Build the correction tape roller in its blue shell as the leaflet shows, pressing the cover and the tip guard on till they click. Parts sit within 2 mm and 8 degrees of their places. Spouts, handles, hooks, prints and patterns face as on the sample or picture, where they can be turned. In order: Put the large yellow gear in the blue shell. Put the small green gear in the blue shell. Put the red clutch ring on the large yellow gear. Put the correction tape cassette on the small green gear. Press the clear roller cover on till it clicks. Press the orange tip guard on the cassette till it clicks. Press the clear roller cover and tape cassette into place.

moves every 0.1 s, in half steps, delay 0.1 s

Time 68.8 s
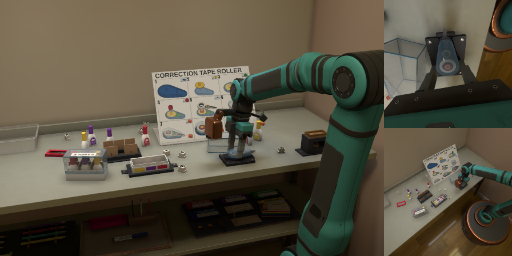C522 R538661581487599493543499410051

R500500500
hold
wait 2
R502500499502500499510
R502500499502500499507
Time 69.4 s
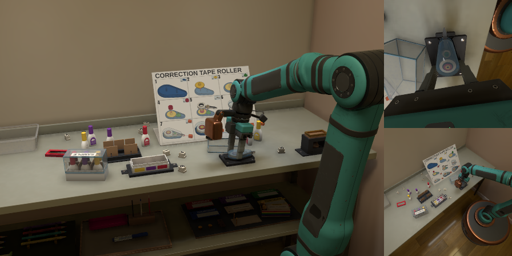C522 R538661581487599493543499410051

hold
hold
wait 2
R499484498
R502466499500502500500
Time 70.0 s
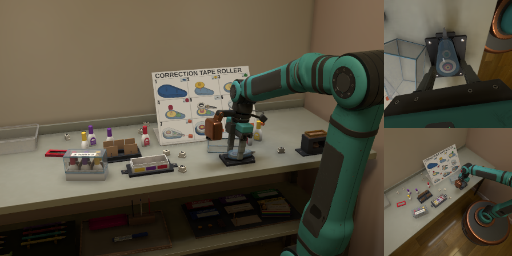C522 R538661581488599494543500410058

R510438508500510500500
R522420519500524500500
R532422531500544500500
R540438539501560497500
